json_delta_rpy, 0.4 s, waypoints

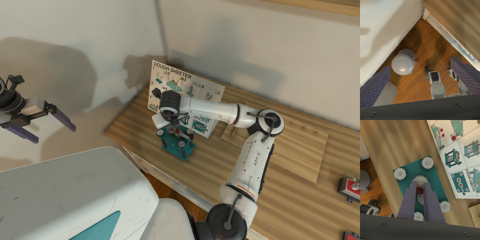R 464 -200 212, 27 5 -96, 18 -98 0, 15. L 509 222 348, 0 0 -100, 0 -100 0, 128. Base. Camera 44 -180 890, 54 -8 -84, -30 -95 -10

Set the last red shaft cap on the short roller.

{"right": {"position": {"x": 7.9, "y": 0.2, "z": -3.6}, "grip": 0.00}, "left": {"position": {"x": 0.0, "y": 0.2, "z": -0.1}}}
